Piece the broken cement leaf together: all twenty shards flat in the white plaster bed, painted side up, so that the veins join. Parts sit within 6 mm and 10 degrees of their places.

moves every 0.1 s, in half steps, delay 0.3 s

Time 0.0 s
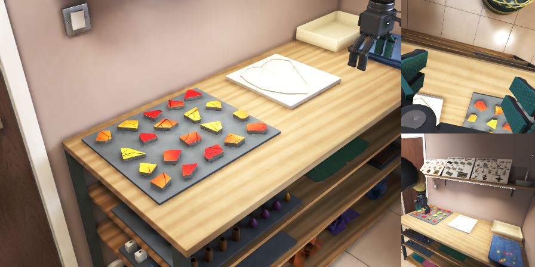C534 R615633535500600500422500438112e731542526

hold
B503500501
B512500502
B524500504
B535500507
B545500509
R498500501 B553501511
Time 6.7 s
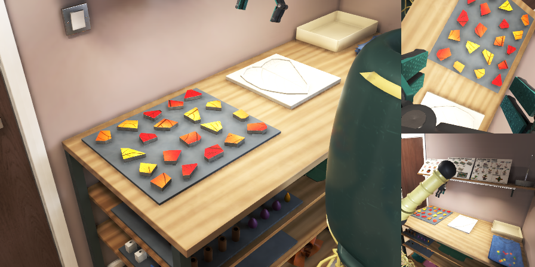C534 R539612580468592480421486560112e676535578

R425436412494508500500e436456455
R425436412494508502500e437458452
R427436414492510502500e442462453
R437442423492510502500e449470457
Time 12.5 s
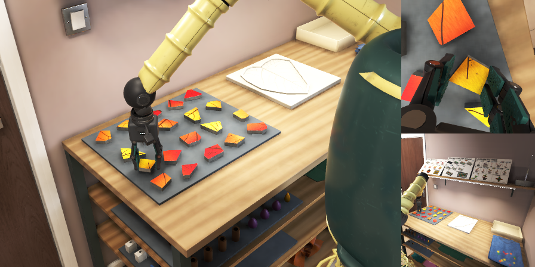C534 R455698513499600500400499498051e542562538

R588486588499440498500e579488601
R588494590499436498500e584496602
R588498590499436498500e587504599
R588500590499436498500e590510594
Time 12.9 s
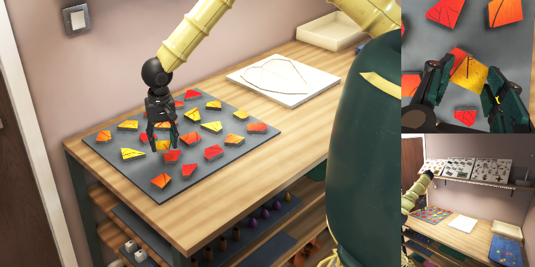C534 R469690527499600500405499469051e555555551

R589500592501436497500e595514590
R589500592501436497500e600518586
R588500590501434497500e603520581
R588502590501434497500e606522574
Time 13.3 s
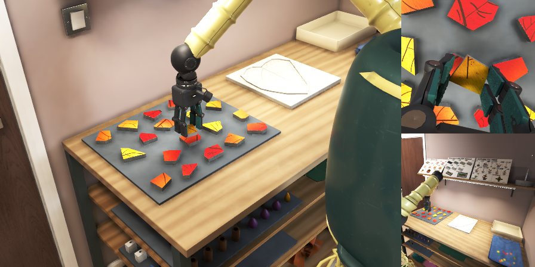C534 R488689547499600499430499428051e574554573

R588502590499436498500e611526568
R588500590499436498500e616528563
R587498592502436499500e615530555
R589500592502436499500e617532548
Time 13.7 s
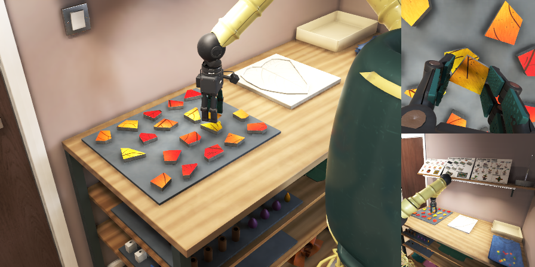C534 R507689567500600500473500404051e597559591

R587500592501436497500e617534539
R586500591501434497500e617536533
R586500591502434499500e616536525
R588500590500436500500e615536519
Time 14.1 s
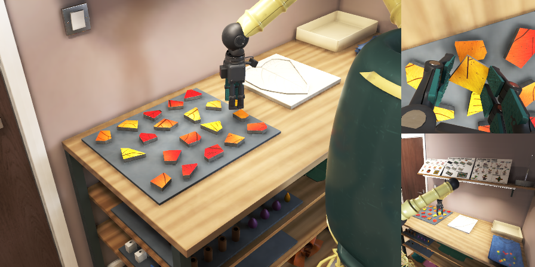C534 R526689587500600500521500402051e623565603

R589500592501436497500e611542514
R587500592501436497500
R585502591501436497500
R581502586502436499500e592540499
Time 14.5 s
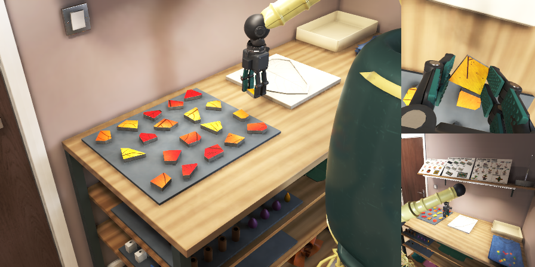C534 R546689606499600500565500424051e649574609

R571508574502442499500e579544499
R559514561502454499500
R538520541501470497500
R517520522501486497500
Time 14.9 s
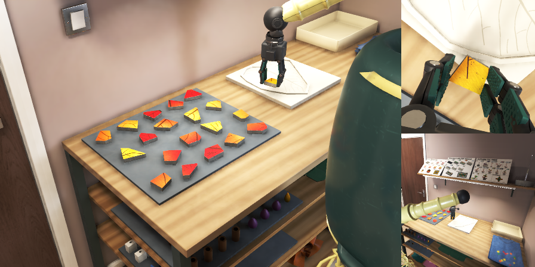C534 R564690625499600500593501463051e671583610

R505512509
R501502502500500500500
hold
hold
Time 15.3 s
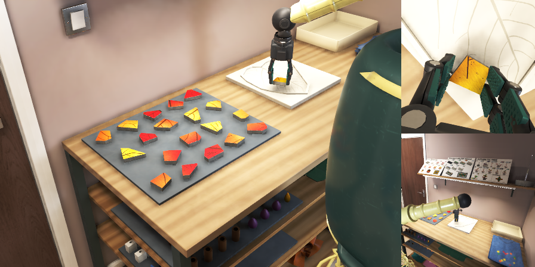C534 R571694633500600500598500481051e679588610

hold
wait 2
R497498499
hold
hold
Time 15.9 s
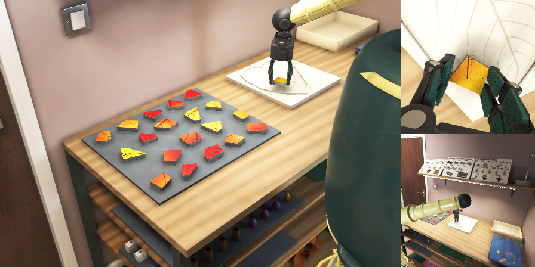C534 R571694634500600500598500481051e679589610

R499498498
hold
R499500496
R499506490
R499508490
R498508494
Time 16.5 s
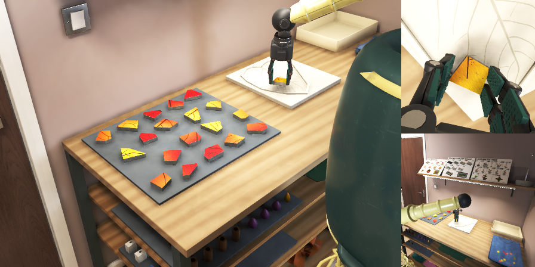C534 R571694633500600500598500481051e679588610

R499506498
R500508500
R500510500
R499510498
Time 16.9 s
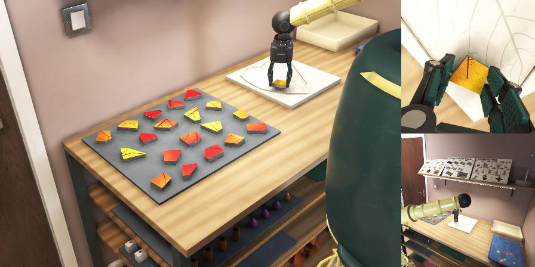C534 R571696632500600500598500481051e678589610

R499510498
R499512498
R499512498
hold
